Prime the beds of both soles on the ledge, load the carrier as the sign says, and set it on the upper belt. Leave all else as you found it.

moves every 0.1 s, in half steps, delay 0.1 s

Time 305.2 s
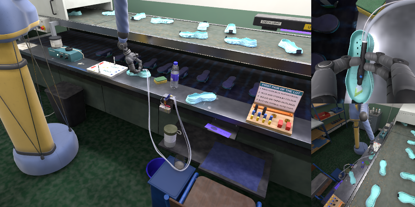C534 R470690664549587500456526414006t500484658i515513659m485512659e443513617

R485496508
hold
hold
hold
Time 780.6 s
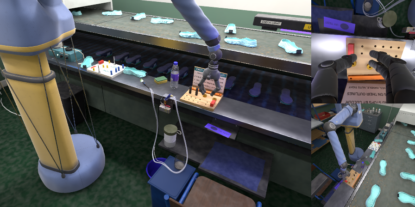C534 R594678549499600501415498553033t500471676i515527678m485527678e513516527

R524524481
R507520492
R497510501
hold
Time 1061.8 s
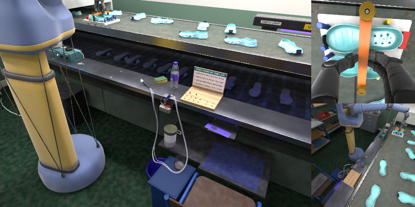C534 R368602820500600500416500554018t500479676i515519678m485520678e389494711

hold
R499490493
R499492493
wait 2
R498484495
hold
R498486495
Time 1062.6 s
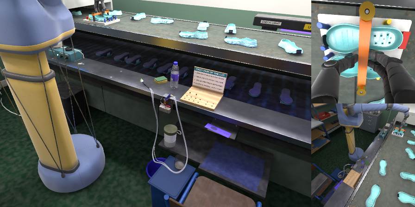C534 R368602820500600500416500554018t500479676i515519678m485520678e389494711

hold
R499496493t500527487i500477490m500479491
Rt500512495i500489496m500490496
Rt500499500i500501500m500501500
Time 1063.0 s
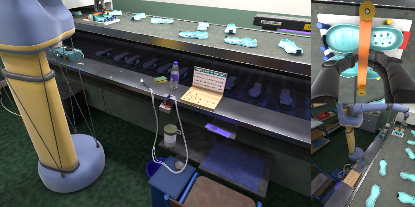C534 R368602820500600500416500554018t500479676i515519678m485520678e389494711

Rt500498500i500502500m500502500
Rt500497500i500502500m500502500
Rt500497500i500503500m500503500
Rt500490500i500510499m500510499
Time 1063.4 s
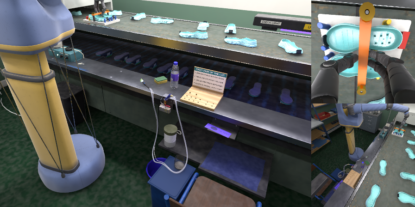C534 R368602820500600500416500554025t500475676i515523679m485523678e389494711

Rt500492500i500511499
Rt500494500i500508500m500507500
Ri500503500
hold
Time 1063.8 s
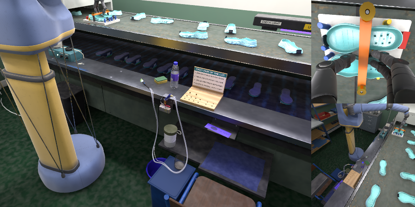C534 R368602820500600500416500554043t500467676i515533678m485532678e388494711

R498492495
R499484493
R499462493
R499438493
R502424476
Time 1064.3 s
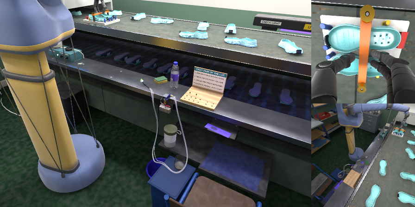C534 R369598820500600500416500554043t500467676i515533678m485532678e389492710

R502424451
R510442423
R511466404e606446469
R509484403e600464467
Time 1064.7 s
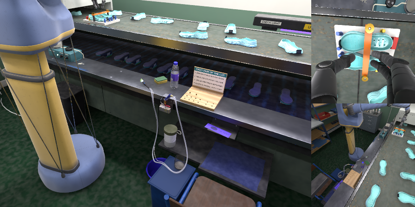C534 R369584811500600501416500554043t500467676i515533678m485532678e402478706

R505490412e582476470
R502496433e554490479
R499496456
R496498478
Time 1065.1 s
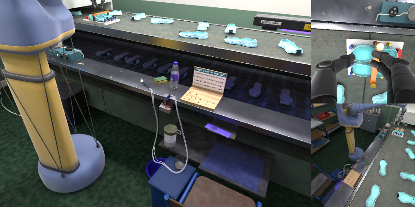C534 R371581794500600501416499554044t500467676i515533678m485532678e422470699

hold
hold
hold
R498498495
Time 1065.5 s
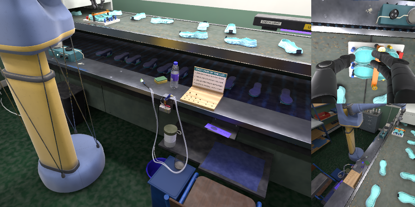C534 R371581791500600500416500554044t500467676i515533678m485532678e424469698

hold
R498498495t500493500i500506500m500506500
R500498484t500485500i500514500m500515500
R503500465t500482500i500518500m500518500
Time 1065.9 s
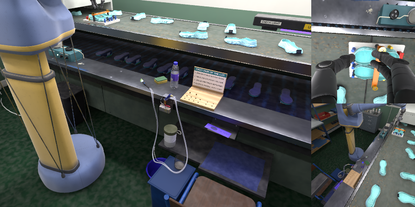C534 R371582791500600500416500554046t500465676i515534678m485533678e424469698

R511504438
R516508411i500507500e572496468
R523510387e586494458
R523510374e588498455
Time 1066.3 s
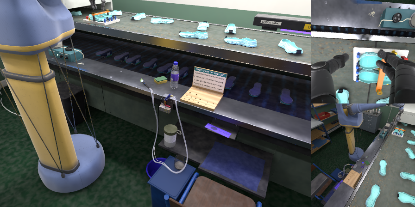C534 R374583779500600501416500554080t500448676i515551678m485550678e436468693

R525510370e588502450
R523512369e584506450
R523512369e580506448
R527516371497502501500e577508446
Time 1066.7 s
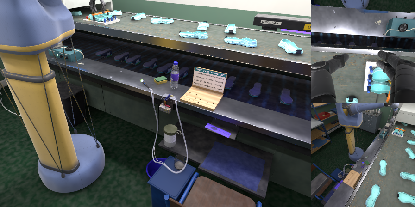C534 R379586752500600502416499554081t500447676i515551678m485551678e455467681

R535524373e575516445
R541534379496504500500e574524447
R549544385496506500500e572532446
R554556395497506501500e574540442
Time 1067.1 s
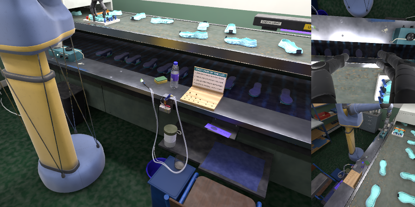C534 R386591726500600501417499555081t500447676i515551678m485551678e471469669

R562566406498508499500e572548443
R568572416498510499500e571554441
R569576424498510499500e570562438
R571580427498510499500e571564432
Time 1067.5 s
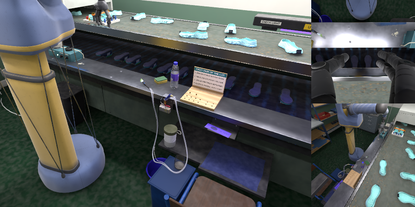C534 R400605706500600501420499560081t500447676i515551678m485551678e486478657

R573580428500512500500e565562426
R573580428500512500500e564560419
R573580428500512500500e559562416
R574578431500512500500e555562411
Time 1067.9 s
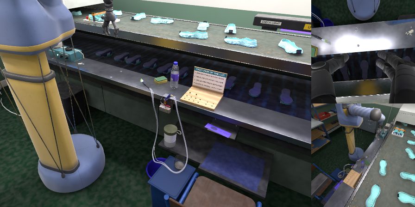C534 R416623690500600500425499566081t500447676i515551678m485551678e499491642

R577576433501512498500e555556402
R581574435501512498500e548556399
R584572437500512500500e546550391
R591570438500512500500e541548386
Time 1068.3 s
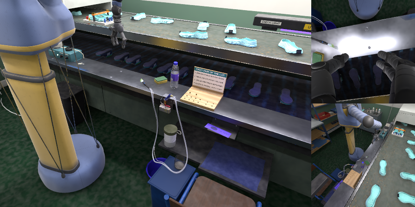C534 R433640676500600501431499573081t500447676i515551678m485551678e510502623

R595562442501514498500e535536385
R598562444501514498500e530536386
R603558449501514498500e523532385
R605554450500514500500e518524391
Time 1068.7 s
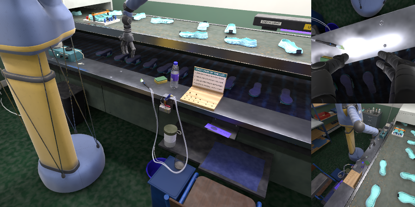C534 R453655663500600500439500579081t500447676i515551678m485551678e518511599

R605554452500514500500e513522400
R607554453501514498500e507524408
R607554453501514498500e503518422
R607552453501514498500e502514428
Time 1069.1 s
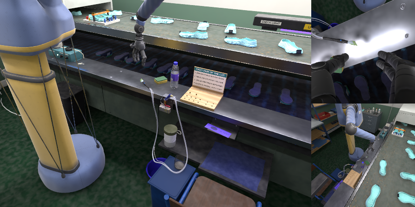C534 R476667653499600500447500585081t500447676i515551678m485551678e520516579

R605548457501510498500e499516443
R601544461501508498500e499514456
R590538469e499508472
R577530476e499508486
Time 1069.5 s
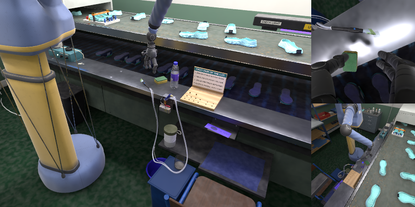C534 R499678643499600500454500589081t500447676i515551678m485551678e520518566

R561522481e499512486
R545516484e498520487
R528510490e499516490
R515504494e499508493
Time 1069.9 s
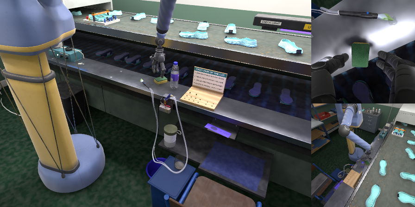C534 R513684639499600500455500589081t500447676i515551678m485551678e520521562

hold
hold
hold
R498496499
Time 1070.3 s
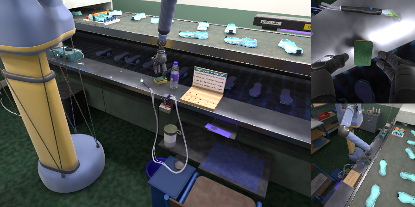C534 R515685638500600500455500589081t500447676i515551678m485551678e520522561

hold
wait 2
R500506500
R502518501e500516513
R502536501e499526522
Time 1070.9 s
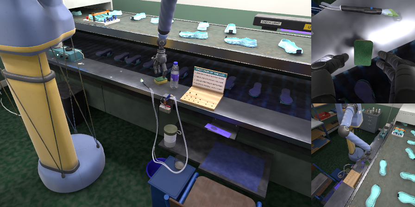C534 R516686638500600500455500589081t500447676i515551678m485551678e520522562

R502548501e498534524
R501546503e498532524
R500538500e498530521
R498524499e499518515
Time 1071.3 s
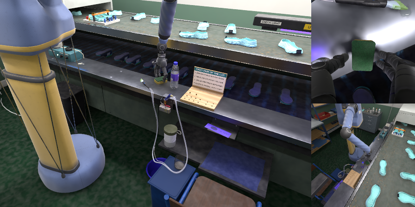C534 R516695638500600500455500589081t500447676i515551678m485551678e519528566

R497514496
hold
hold
hold
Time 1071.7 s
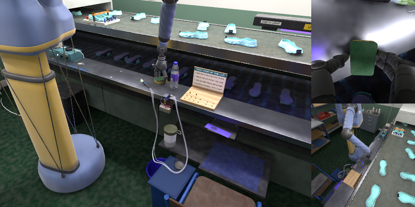C534 R517699639500600500455500589081t500447676i515551678m485551678e519530567

Ri500501500
Rm500501500
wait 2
Rt500509500i500492500m500492500
Rt500512500i500488500m500488500
Rt500512500i500488500m500488500
Rt500501500i500499500m500499500
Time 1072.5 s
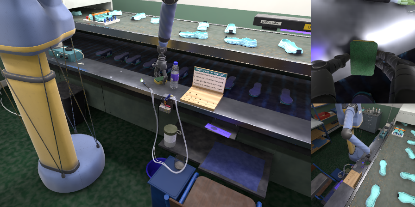C534 R517699639500600500455500589070t500453676i515546678m485546678e519530567

Rt500504500i500498500m500497500
Rt500504500i500497500m500497500
R498494499
R498482499t500504500
R491458500t500504500i500497500m500497500
R482432504t500504499i500497499m500496499
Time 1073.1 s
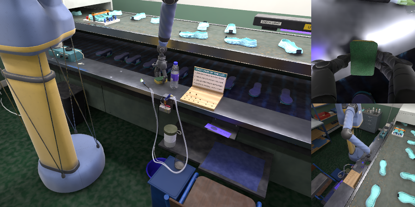C534 R517698639500600500455500589059t500459677i515540678m485541678e519529567

R453434515500502500500t500504499i500496499
R411460529t500504499
R383486539i500497500m500497500e501510553
R374496543498502499500e500514571
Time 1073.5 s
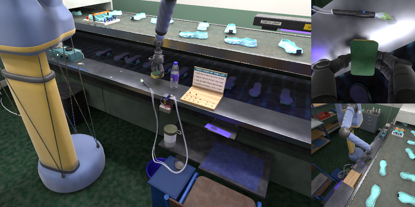C534 R507687642500600500455500589056t500461676i515539678m485539677e519526563

R373496545e498518574
R373498541499502502500e496522575
R374496539t500504500i500497500e492522582
R373496541e489524587
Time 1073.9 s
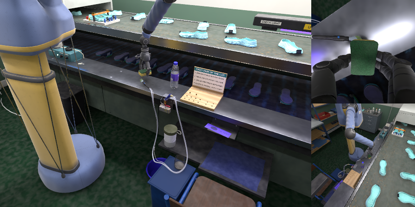C534 R481687652501600500457501590055t500461676i515538678m485538678e519530579

R372496542500502500500m500497500e485526594
R372496542e479532598
R378496541499502502500i500497500m500496500e472534598
R382498536t500504499e470528597
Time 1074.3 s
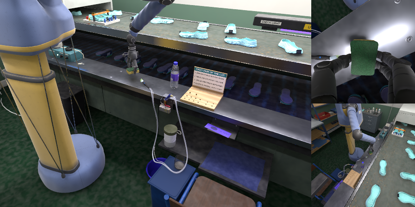C534 R455687661501600500458500591054t500462677i515538678m485538678e516536600

R392500535i500496499
R403502532
R426514524502502501500
R454534514e473532542
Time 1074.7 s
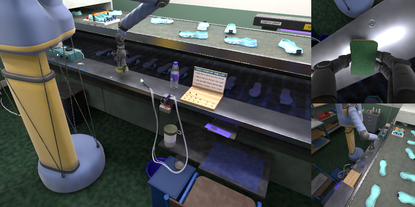C534 R432687669500600499458501591052t500462676i515537678m485537678e508542620

R475546505
R490544501500500500500
R498532499
R500520500
